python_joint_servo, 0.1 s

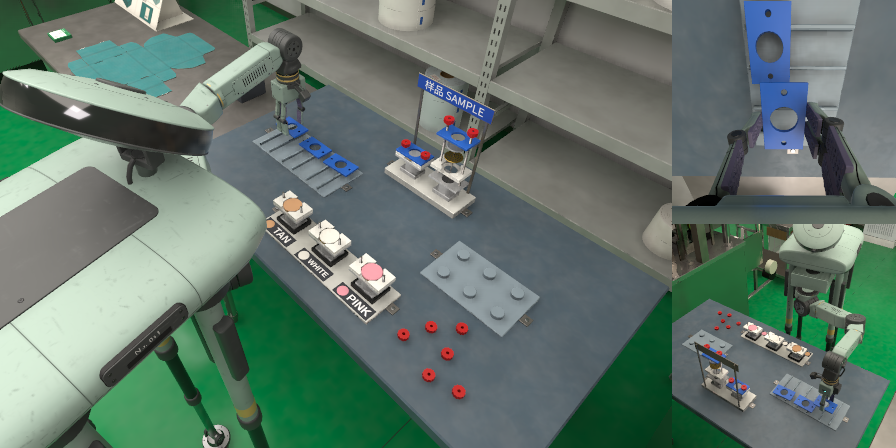R joints -63 104 82 70 80 102 92, 769 270 72, 1 1 -100, -98 21 0, 53. Torso joints 576. Base. Camera -110 -538 899, 55 40 -73, 59 -81 0
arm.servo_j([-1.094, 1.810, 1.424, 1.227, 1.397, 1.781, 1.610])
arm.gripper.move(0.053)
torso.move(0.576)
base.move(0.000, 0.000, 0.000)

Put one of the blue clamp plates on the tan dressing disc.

arm.servo_j([-1.183, 1.839, 1.365, 1.421, 1.329, 1.808, 1.484])
arm.gripper.move(0.046)
